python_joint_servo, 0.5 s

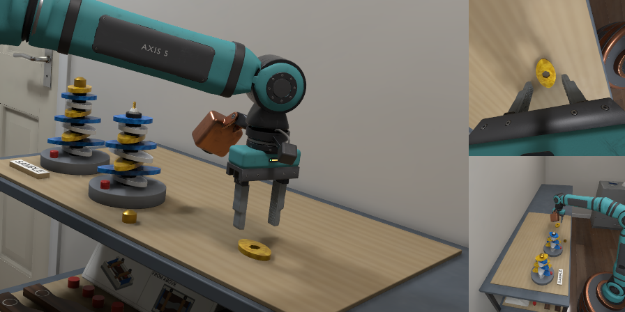R joints 21 8 93 0 79 -110, 691 -239 67, 0 0 -100, -100 1 0, 58. Base. Camera 61 -1079 417, 55 80 -23, 84 -54 11
arm.servo_j([0.362, 0.133, 1.629, -0.001, 1.377, -1.920])
arm.gripper.move(0.058)
base.move(0.000, 0.000, 0.000)

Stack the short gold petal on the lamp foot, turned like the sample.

arm.servo_j([0.362, 0.149, 1.698, -0.001, 1.293, -1.911])
